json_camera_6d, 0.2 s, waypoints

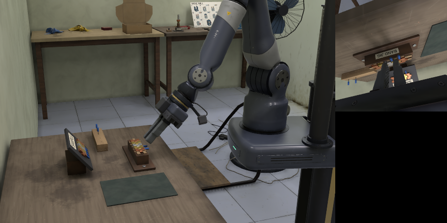R -52 74 1122, -65 76 4, 29 30 -91, 12. Camera 490, 0 -95 -32
{"arm": {"position": [-0.052, 0.074, 1.122], "rotation": [0.699, 0.581, 0.417, 0.290, 0.302, -0.908], "gripper": 0.012}}

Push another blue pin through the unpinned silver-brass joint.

{"arm": {"position": [-0.064, 0.056, 1.125], "rotation": [0.730, 0.623, 0.282, 0.176, 0.227, -0.958], "gripper": 0.012}}
